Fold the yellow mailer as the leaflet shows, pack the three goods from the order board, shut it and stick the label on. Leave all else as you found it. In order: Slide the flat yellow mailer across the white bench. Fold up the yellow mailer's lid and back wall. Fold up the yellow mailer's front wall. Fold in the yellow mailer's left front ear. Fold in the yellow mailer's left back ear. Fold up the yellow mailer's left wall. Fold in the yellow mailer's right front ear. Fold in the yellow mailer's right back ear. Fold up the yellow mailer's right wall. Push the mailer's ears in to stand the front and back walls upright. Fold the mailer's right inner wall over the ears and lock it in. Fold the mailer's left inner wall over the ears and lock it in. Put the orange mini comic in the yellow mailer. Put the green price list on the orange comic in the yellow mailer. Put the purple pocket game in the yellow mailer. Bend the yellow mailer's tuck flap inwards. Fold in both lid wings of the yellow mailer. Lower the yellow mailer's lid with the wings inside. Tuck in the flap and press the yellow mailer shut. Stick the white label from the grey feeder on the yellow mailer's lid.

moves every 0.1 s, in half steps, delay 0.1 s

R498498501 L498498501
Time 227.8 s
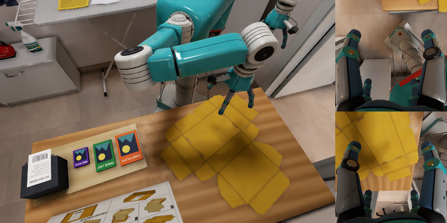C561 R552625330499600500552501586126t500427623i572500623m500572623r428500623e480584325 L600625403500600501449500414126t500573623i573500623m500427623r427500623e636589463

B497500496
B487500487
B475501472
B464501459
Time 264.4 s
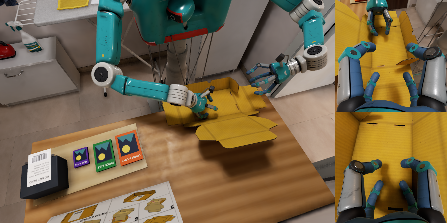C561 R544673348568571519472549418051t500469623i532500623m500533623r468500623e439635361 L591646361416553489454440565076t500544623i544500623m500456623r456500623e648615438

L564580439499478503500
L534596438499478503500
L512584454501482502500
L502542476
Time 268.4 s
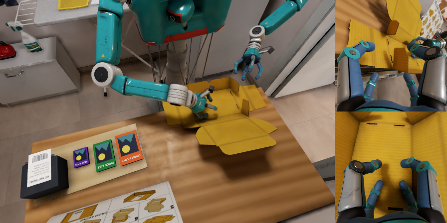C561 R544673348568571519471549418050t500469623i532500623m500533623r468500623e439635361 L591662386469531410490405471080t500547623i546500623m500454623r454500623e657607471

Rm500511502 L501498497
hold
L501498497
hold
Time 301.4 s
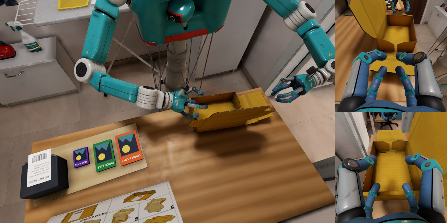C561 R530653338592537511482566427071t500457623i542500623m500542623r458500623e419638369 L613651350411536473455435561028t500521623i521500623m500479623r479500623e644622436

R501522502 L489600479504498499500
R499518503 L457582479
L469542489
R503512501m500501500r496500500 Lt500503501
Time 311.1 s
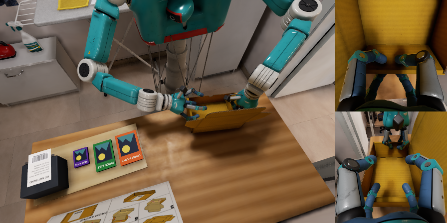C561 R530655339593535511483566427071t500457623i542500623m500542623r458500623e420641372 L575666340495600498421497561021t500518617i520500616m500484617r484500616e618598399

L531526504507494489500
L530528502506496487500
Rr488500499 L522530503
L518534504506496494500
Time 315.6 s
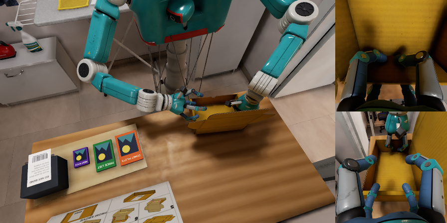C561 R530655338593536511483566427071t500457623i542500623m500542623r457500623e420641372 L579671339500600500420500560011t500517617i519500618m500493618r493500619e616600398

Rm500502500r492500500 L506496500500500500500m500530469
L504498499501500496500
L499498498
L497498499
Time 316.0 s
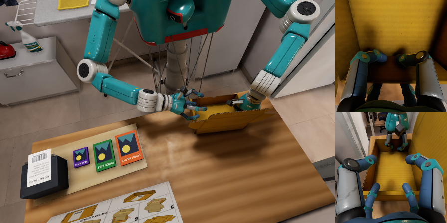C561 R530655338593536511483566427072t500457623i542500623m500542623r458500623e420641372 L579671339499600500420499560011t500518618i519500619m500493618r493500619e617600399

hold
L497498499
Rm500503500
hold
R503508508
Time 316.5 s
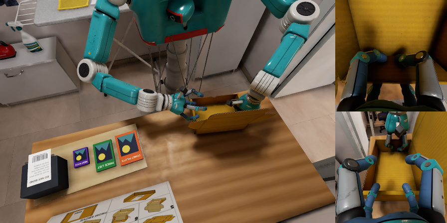C561 R530655338593536511483566427072t500457623i542500623m500542623r458500623e420641372 L579671339500600500420500560011t500518618i519500619m500493618r493500619e616600399

R520484527498502501500
R543458553498504501500
R568448570497506499500m500501500e528500484
R583460571497506499500m500498500r504500500e553512488
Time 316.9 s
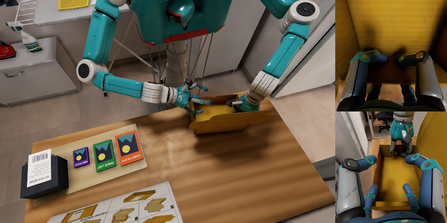C561 R536650345593537508481565427074t500457623i542500623m500545623r451500623e420640371 L579671338500600500420500560011t500517617i519500619m500493618r493500619e616600399

R593476568497506499500r506500500e575524496
R598484560497508499500r506500500e588530504
R599494551497508499500r504500500e597534514
R599502543496508499500e600532521
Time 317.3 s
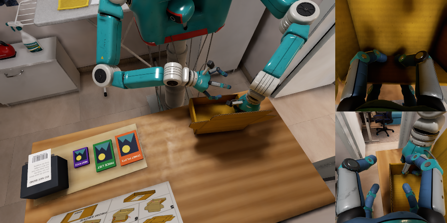C561 R557645358593536503478564426072t500457623i542500623m500543623r456500623e435644369 L579671338500600500420500560011t500517617i519500619m500493618r493500619e616600399

R592512530496508501500e592524524
R584520518498508501500e582516525
R566530503497506499500e561512524
R546538493496506499500e541510520
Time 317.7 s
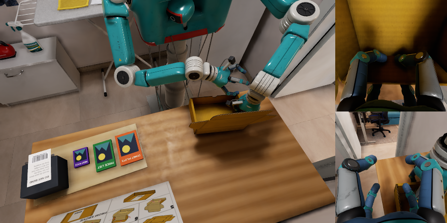C561 R576649364593536498474563427072t500457623i542500623m500543623r457500623e455649374 L579671339500600500420500560011t500517617i519500619m500493618r493500619e616600399

R523536492
R508526497
R498518501 L499498503
R499516503 Lt500485490i471500479m500529472r531500468
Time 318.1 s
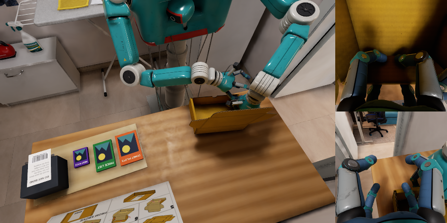C561 R581655362593535495473561426069t500457623i542500623m500540623r457500623e461650377 L579671339500600500420500560011t500517617i519500619m500493618r493500619e616600399

R499514503m500505500 Lt500490495i478500487m500523480r526500477
Rm500507501 Lt500496498i485500493m500517488r520500485
Rm500509501 Lt500501501i493500498m500510494r513500492
Rm500510501 Lt500504501i497500499m500506496r509500494
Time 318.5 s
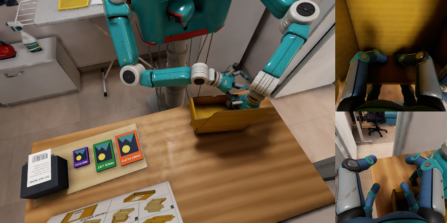C561 R581656362593535494473560425066t500457623i542500623m500537622r457500623e460651377 L579672339500600500420500561012t500518618i519500619m500493618r493500619e617600399

Rm500511501 Lt500505502i501500500m500503498r506500496
R499510503504500501500m500512501 Lt500506502i503500501m500501500r503500498
Rm500513501 Lt500505502i503500501m500501500
Rm500513501 Lt500501501i499500500m500503499r505500497
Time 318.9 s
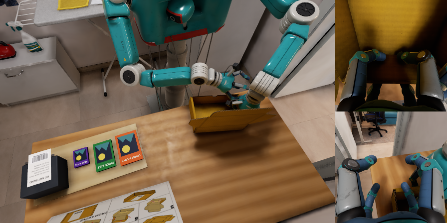C561 R581656362593535494473560425067t500457623i542500623m500538623r457500623e460651377 L579671339500600500420500560019t500524620i522500620m500492619r493500620e616600399

Rm500514501 L500496500t500497499i495500498m500507496r509500495
Lt500494498i492500496m500509494r511500493
R499516503m500514500 Lt500496498i494500497m500507495r510500494
R499522503m500515500 Lt500502503i507500503m500492504r492500504
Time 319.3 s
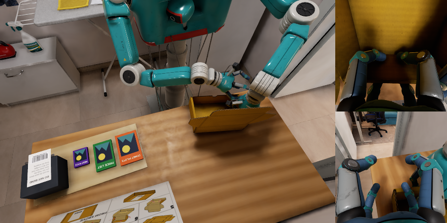C561 R581656362593535494473560425069t500457623i542500623m500539623r457500623e460651377 L579671339500600500420500560015t500522620i521500620m500493618r493500619e616600399

Lt500503502i501500502m500497502r499500501
Rm500516500 Lt500494499i488500497m500509496r511500494
Rm500517500 Lt500484492i475500487m500522485r523500483
Rm500518500 Lt500483491i475500485m500523483r524500481
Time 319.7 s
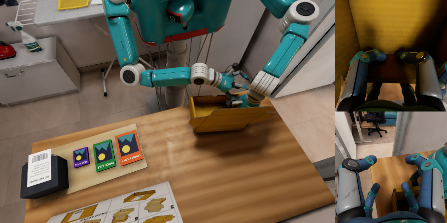C561 R581656362594535494473559424068t500457623i542500623m500539623r457500623e460651377 L579671339500600500420500560015t500520621i520500621m500492619r492500620e616600399

Lt500490495i479500489m500518487r521500485
Rm500519499 Lt500489494i477500486m500520484r523500482
Rm500520499
hold
Rm500520499
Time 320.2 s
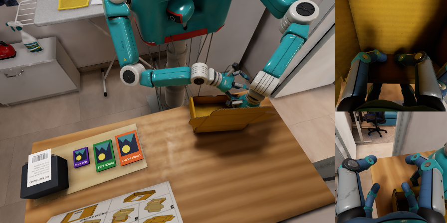C561 R581656362594535494473559424069t500457623i542500623m500540623r457500623e460651377 L579671339500600500420500560011t500518619i519500620m500493619r493500620e616600399

Rm500521499
R498516501 Lt500490495m500520485r522500483
R497498505m500521499 L501496502499498503500i478499487
R491476510t500496500i504500500m500525498r496500500 L500496500500496506500m500519486r521499484
R459452516t500488500i513500500m500532494r488500500 L489494491500486506500
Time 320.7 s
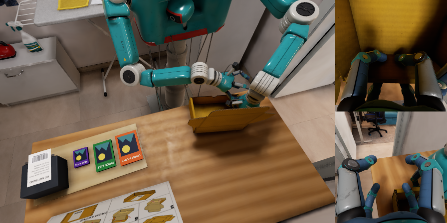C561 R580656363593536494472560425073t500457623i542500623m500544623r457500623e460651378 L579671339499600500420499560011t500518620i519500620m500493619r493500620e617600399

R420434520503500501500t500480500i520500500m500534490r480500500 L475494483499472503500t500492496i483499491m500515490r518499488
R393432515500498506500t500480500i520500500m500513498r480500500 L463494479498466501500t500495497i486499493m500513492r515499490
R386442500497496516500m500496503 L468496479500468500500t500497499i490499496m500508495r510499494
R387450483496492527500m500488506 L483498487500480500500t500499500i497500499m500503499r504500498
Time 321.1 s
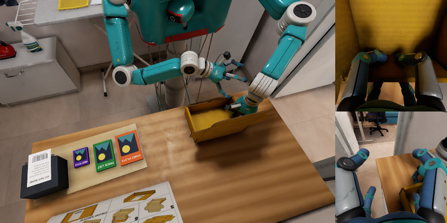C561 R566644366592538495471560426126t500439624i560500624m500579617r440500624e450651376 L574671336497600499411497546012t500519620i519500620m500493619r493500620e613601397

R386454469497490535500m500490504 Lt500501500i501500500m500499500r499500500
R386456456496490539500 Lt500501500i502500500m500498500r498500500
R388460449496490539500 Lt500503500i503500500m500497500r497500500
R389464445496490537500e435414465 Lt500504500i503500500m500496500r496500500
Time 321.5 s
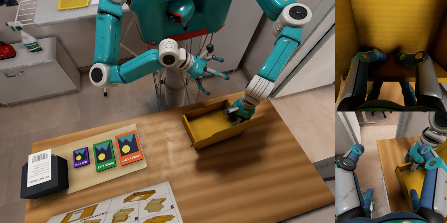C561 R542635359582558498462551423122t500433623i566500624m500568623r434500624e433636363 L572671334497600499407497538016t500520621i521500621m500492620r491500621e609601396

R390466442496490537500e439422476 L499494503t500505501i505500501m500490502r490500501
R392470443497490535500 L499482503t500514502i515500501m500478503r478500502
R394472441497492535500 L501464502t500514502i514500501m500477503r477500502
R394476443495492535500 L500442500t500509501i509500501
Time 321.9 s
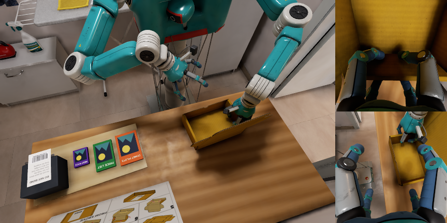C561 R518629346563577502456538419121t500433623i566500623m500567623r434500624e419619358 L572670334497600499407497538032t500527622i527500622m500482621r482500621e610600396

R395480445495492535500 L501430502499498503500m500490501r490500501
R394486443496492533500 L509436514491500522500
R399490443496492533500 L517452526482502542500
R404494446494492534500 L530468534479502551500
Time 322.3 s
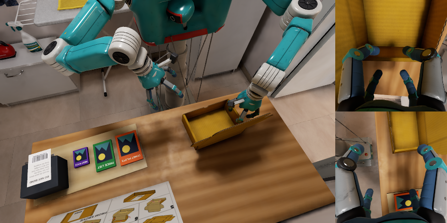C561 R494626334542591503453524415121t500433623i566500623m500567623r434500624e410606358 L572657334490599496408493538059t500536623i536500623m500465623r464500623e616594398

R404500448494492534500 L536478537480502553500
R404512448496492531500e474460511 L538486538480502553500
R412524452497494528500e482470508 L540494537479502551500
R427544459495494529500e491492505 L542502538479500551500
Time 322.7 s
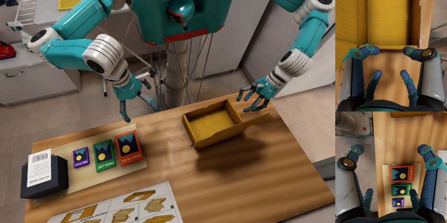C561 R472627322519598502455511411121t500433623i566500623m500567623r434500624e405597359 L579652341454587482417465542059t500536623i536500623m500464623r464500623e638601415

R446558470495494529500e502508499 L541506535481500549500
R472540484498496518500e502506499 L524502521487500530500
R490514495 L509500508
hold
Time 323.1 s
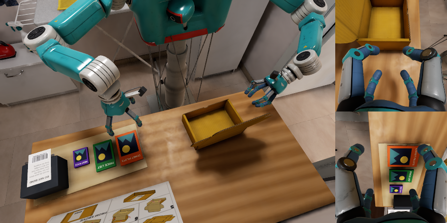C561 R460637315500600501458501409121t500433623i566500623m500567623r434500624e404596360 L586653347429565472431446548059t500536623i536500623m500464623r464500623e646612432

hold
hold
hold
L499496503
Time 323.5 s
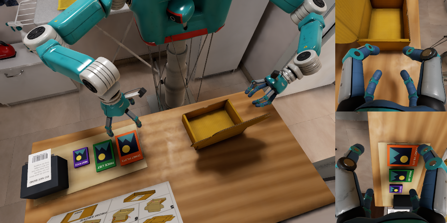C561 R460637315500600500458501409121t500433623i566500623m500567623r434500624e404596360 L586652347429564471431446549059t500536623i536500623m500464623r464500623e646613432

R501496502
hold
L499498503
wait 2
B504500500
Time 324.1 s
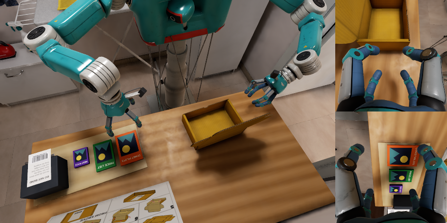C561 R460637315500600500458501409121t500433623i566500623m500567623r434500624e404596360 L586652347429564472431446549059t500536623i536500623m500464623r464500623e646612432

B516500500
B530500500
B535500500
B529500500
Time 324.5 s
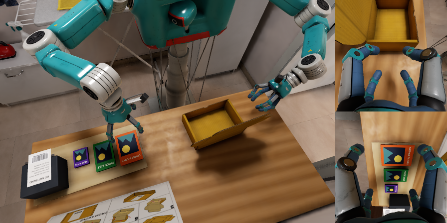C561 R463637307500600500458500409121t500433623i566500623m500567623r434500624e406596353 L589652339429564471431446549059t500536623i536500623m500464623r464500623e648612426

B516500500
hold
R497494509
hold
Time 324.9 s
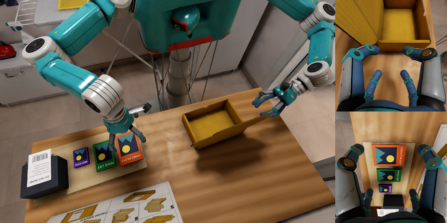C561 R464637302500600500458500409121t500433623i566500623m500567623r434500624e408596346 L590652334429564471431446549059t500536623i536500623m500464623r464500623e651612419

hold
hold
hold
hold
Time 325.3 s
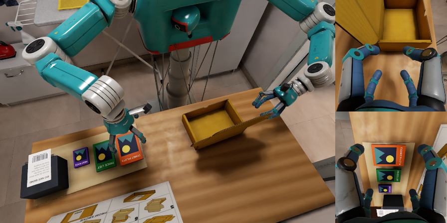C561 R464637301500600500458501409121t500433623i566500623m500567623r434500624e408596346 L591652334429564472431446549059t500536623i536500623m500464623r464500623e651612418

hold
hold
Rt500495498i506500498m500505499r494500498
Rt500482493i520500493m500518493r481500493
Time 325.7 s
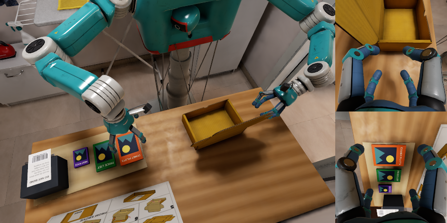C561 R464637301500600500458501409121t500433623i566500623m500567623r433500623e408596346 L591652334429564472431446549059t500536623i536500623m500464623r464500623e651612418

Rt500470483i531500483m500531483r469500483
Rt500469479i532500478m500532478r468500478
Rt500479482i521500481m500522481r478500481
Rt500491490m500511489
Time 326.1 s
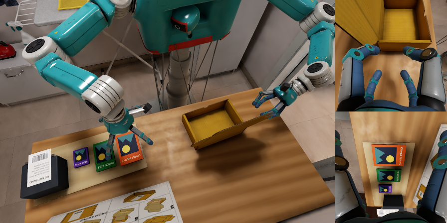C561 R464637301500600500458501409126t500401605i598500607m500599606r402500607e408596346 L591652334429564472431446549059t500536623i536500623m500464623r464500623e651612418

Rt500497496
hold
R499502503t500500501i501500500m500497503r503500503
R497528503t500510508i491500507m500487510r513500510
